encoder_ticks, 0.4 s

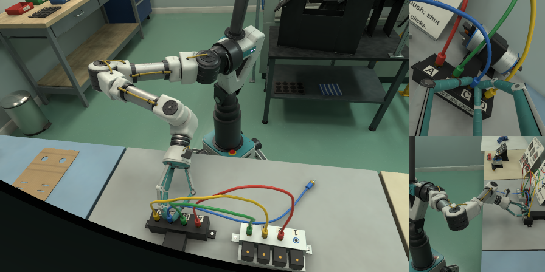R joints 87 119 -69 132 -143 68 -16, 454 -667 65, 56 -70 -44, -74 -66 10, 6, tips 0 -16 198, 2 5 195, -5 5 197. Torso joints 164. Base. Camera 814 -771 712, -58 42 -70, 65 76 -8
3034,3402,1268,3555,426,2818,1867,6,0,-16,198,2,5,195,-5,5,197,164,0,0,2048

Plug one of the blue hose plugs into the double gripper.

3032,3404,1288,3550,452,2825,1846,40,0,18,184,-26,-15,178,27,-15,176,164,0,0,2048
